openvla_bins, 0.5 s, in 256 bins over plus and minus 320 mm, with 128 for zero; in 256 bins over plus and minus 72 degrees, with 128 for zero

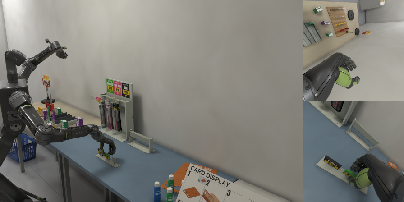R -289 339 1891, 2 97 26, 75 -18 64, 26, tips 15 26 124, 21 67 125, 4 68 125, -12 67 122, -28 70 109. L -747 -434 2500, 32 -38 87, 47 -73 -50, 28, tips 15 -25 124, 21 -68 125, 4 -68 125, -13 -69 121, -27 -70 110. Base. Camera 863, -1 -97 -26

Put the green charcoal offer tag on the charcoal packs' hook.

128 128 128 128 128 128 39 128 130 128 128 126 128 128 126 128 128 126 128 128 126 128 128 128 128 128 128 128 75 128 128 128 128 128 128 128 128 128 128 128 128 128 128 128 128 128 128
